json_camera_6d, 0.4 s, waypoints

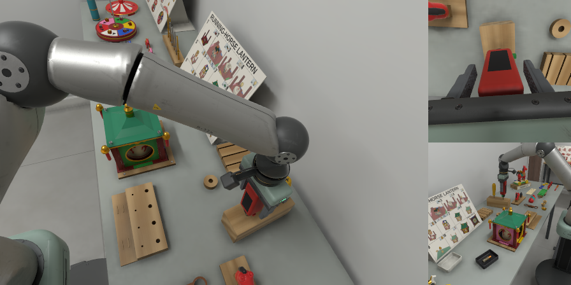R 94 133 568, -8 61 79, -47 -72 51, 70. Base. Camera 684, 8 -61 -79
{"arm": {"position": [0.094, 0.133, 0.568], "rotation": [-0.876, 0.331, -0.350, -0.474, -0.719, 0.508], "gripper": 0.070}, "base": [0.000, 0.000, 0.000]}

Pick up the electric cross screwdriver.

{"arm": {"position": [0.094, 0.133, 0.568], "rotation": [-0.876, 0.332, -0.350, -0.475, -0.719, 0.507], "gripper": 0.032}, "base": [0.000, 0.000, 0.000]}
